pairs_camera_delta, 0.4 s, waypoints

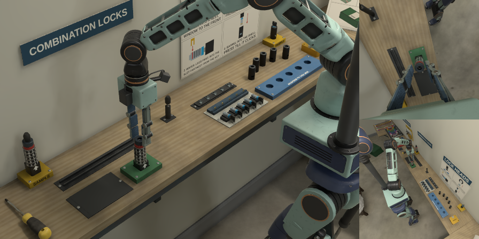R -110 42 1646, 1 80 60, 69 43 -59, 40. Base. Camera 1154, 0 -80 -60

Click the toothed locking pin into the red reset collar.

position x=+43 y=-97 z=+108 rotation rx=-0.1 ry=-0.4 rz=-0.2 grip=-7 | base forward=+0 left=+0 turn_left=+0.0
